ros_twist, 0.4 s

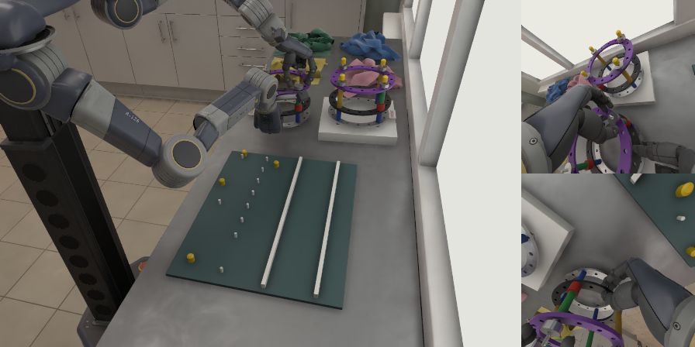R 495 211 52, 12 94 -31, -4 -31 -95, 0, tips 15 39 123, 23 54 125, 6 53 126, -10 43 56, -22 42 51. L 554 234 149, 0 -1 -100, -93 -37 0, 36, tips 15 -21 125, 23 -72 126, 6 -72 126, -10 -40 66, -21 -40 59. Base. Camera 548 -823 641, -9 78 -62, 100 8 -4

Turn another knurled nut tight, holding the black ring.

right_twist: {linear: {x: 0.000, y: -0.001, z: 0.000}, angular: {x: 0.00, y: 0.00, z: 0.00}}
right_gripper: {position: 0.000}
right_thumb: {thumb_x: 0.000, thumb_y: 0.000, thumb_z: 0.000}
right_index: {index_x: 0.000, index_y: 0.000, index_z: 0.000}
right_middle: {middle_x: 0.000, middle_y: 0.000, middle_z: 0.000}
right_ring: {ring_x: 0.000, ring_y: 0.000, ring_z: 0.000}
right_little: {little_x: 0.000, little_y: 0.000, little_z: 0.000}
left_twist: {linear: {x: 0.000, y: 0.000, z: 0.000}, angular: {x: 0.00, y: 0.00, z: 2.03}}
left_gripper: {position: 0.036}
left_thumb: {thumb_x: 0.000, thumb_y: 0.000, thumb_z: 0.000}
left_index: {index_x: 0.000, index_y: 0.000, index_z: 0.000}
left_middle: {middle_x: 0.000, middle_y: 0.000, middle_z: 0.000}
left_ring: {ring_x: 0.000, ring_y: 0.000, ring_z: 0.000}
left_little: {little_x: 0.000, little_y: 0.000, little_z: 0.000}
cmd_vel: {linear: {x: 0.000, y: 0.000}, angular: {z: 0.000}}
